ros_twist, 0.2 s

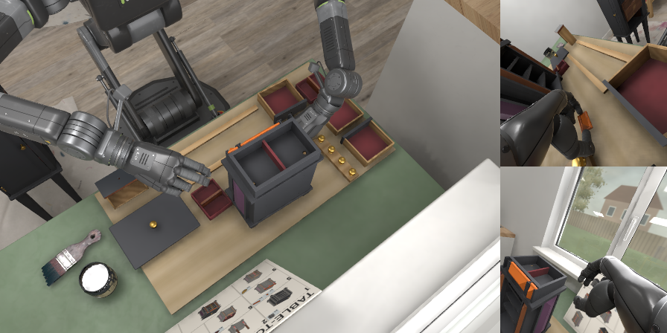R 619 -189 1088, 35 50 -80, 80 29 53, 26, tips 15 26 124, 24 67 125, 6 67 125, -10 40 66, -22 39 60. L 576 144 801, 10 -2 -99, 14 99 0, 20, tips 17 -22 107, 17 -70 108, 6 -45 65, -10 -42 58, -22 -41 53. Base. Camera 967 -325 1887, -34 26 -90, 59 81 1

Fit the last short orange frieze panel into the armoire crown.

right_twist: {linear: {x: 0.000, y: 0.000, z: 0.000}, angular: {x: 0.00, y: 0.00, z: 0.00}}
right_gripper: {position: 0.026}
right_thumb: {thumb_x: 0.000, thumb_y: 0.000, thumb_z: 0.000}
right_index: {index_x: 0.000, index_y: 0.000, index_z: 0.000}
right_middle: {middle_x: 0.000, middle_y: 0.000, middle_z: 0.000}
right_ring: {ring_x: 0.000, ring_y: 0.000, ring_z: 0.000}
right_little: {little_x: 0.000, little_y: 0.000, little_z: 0.000}
left_twist: {linear: {x: 0.000, y: 0.000, z: 0.000}, angular: {x: 0.00, y: 0.00, z: 0.00}}
left_gripper: {position: 0.016}
left_thumb: {thumb_x: 0.000, thumb_y: 0.000, thumb_z: 0.000}
left_index: {index_x: 0.000, index_y: 0.000, index_z: 0.000}
left_middle: {middle_x: 0.000, middle_y: 0.003, middle_z: 0.005}
left_ring: {ring_x: 0.001, ring_y: 0.002, ring_z: 0.007}
left_little: {little_x: 0.000, little_y: 0.000, little_z: 0.000}
cmd_vel: {linear: {x: 0.000, y: 0.000}, angular: {z: 0.00}}
